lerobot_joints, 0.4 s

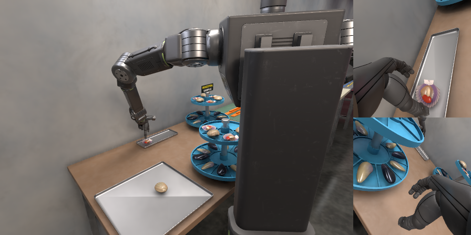R joints 71 55 -119 121 -149 25 -149, 353 -118 132, 0 0 -100, 43 90 0, 49, tips 13 9 104, 20 70 105, 5 70 105, -8 34 55, -18 33 50. L joints 72 65 -132 71 147 6 -34, 479 503 70, 1 -1 -100, -99 -11 -1, 69, tips 12 2 105, 20 -80 105, 5 -80 105, -8 -34 55, -18 -33 50. Torso joints 909. Base. Camera -565 217 566, 93 9 -35, 8 -100 -5
{"right_j1.pos": 70.9, "right_j2.pos": 54.7, "right_j3.pos": -119.5, "right_j4.pos": 120.9, "right_j5.pos": -148.7, "right_j6.pos": 25.3, "right_j7.pos": -148.5, "right_grip.pos": 61, "right_thumb_x.pos": 12.6, "right_thumb_y.pos": 8.6, "right_thumb_z.pos": 104.3, "right_index_x.pos": 20.0, "right_index_y.pos": 69.9, "right_index_z.pos": 105.0, "right_middle_x.pos": 5.4, "right_middle_y.pos": 70.1, "right_middle_z.pos": 105.2, "right_ring_x.pos": -8.4, "right_ring_y.pos": 33.9, "right_ring_z.pos": 55.1, "right_little_x.pos": -18.0, "right_little_y.pos": 32.7, "right_little_z.pos": 49.8, "left_j1.pos": 72.4, "left_j2.pos": 64.6, "left_j3.pos": -131.9, "left_j4.pos": 70.6, "left_j5.pos": 146.7, "left_j6.pos": 5.6, "left_j7.pos": -34.3, "left_grip.pos": 86, "left_thumb_x.pos": 12.3, "left_thumb_y.pos": 1.6, "left_thumb_z.pos": 104.6, "left_index_x.pos": 20.2, "left_index_y.pos": -79.9, "left_index_z.pos": 105.3, "left_middle_x.pos": 5.3, "left_middle_y.pos": -80.4, "left_middle_z.pos": 105.5, "left_ring_x.pos": -8.2, "left_ring_y.pos": -33.8, "left_ring_z.pos": 55.4, "left_little_x.pos": -17.5, "left_little_y.pos": -33.3, "left_little_z.pos": 50.0, "t1.pos": 909.3, "forward.pos": 0.0, "left.pos": 0.0, "turn_left.pos": 0.0}

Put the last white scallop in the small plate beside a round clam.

{"right_j1.pos": 70.9, "right_j2.pos": 54.8, "right_j3.pos": -119.5, "right_j4.pos": 120.9, "right_j5.pos": -148.7, "right_j6.pos": 25.3, "right_j7.pos": -148.5, "right_grip.pos": 61, "right_thumb_x.pos": 12.8, "right_thumb_y.pos": 8.7, "right_thumb_z.pos": 104.2, "right_index_x.pos": 20.0, "right_index_y.pos": 70.1, "right_index_z.pos": 105.0, "right_middle_x.pos": 5.4, "right_middle_y.pos": 70.3, "right_middle_z.pos": 105.2, "right_ring_x.pos": -8.4, "right_ring_y.pos": 33.8, "right_ring_z.pos": 55.2, "right_little_x.pos": -17.8, "right_little_y.pos": 32.7, "right_little_z.pos": 49.9, "left_j1.pos": 71.3, "left_j2.pos": 62.2, "left_j3.pos": -132.9, "left_j4.pos": 68.3, "left_j5.pos": 148.7, "left_j6.pos": 7.7, "left_j7.pos": -32.5, "left_grip.pos": 86, "left_thumb_x.pos": 12.4, "left_thumb_y.pos": 2.1, "left_thumb_z.pos": 104.5, "left_index_x.pos": 20.2, "left_index_y.pos": -80.0, "left_index_z.pos": 105.3, "left_middle_x.pos": 5.3, "left_middle_y.pos": -80.6, "left_middle_z.pos": 105.5, "left_ring_x.pos": -8.3, "left_ring_y.pos": -33.7, "left_ring_z.pos": 54.7, "left_little_x.pos": -17.8, "left_little_y.pos": -33.3, "left_little_z.pos": 49.7, "t1.pos": 909.3, "forward.pos": 0.1, "left.pos": 0.0, "turn_left.pos": 0.0}
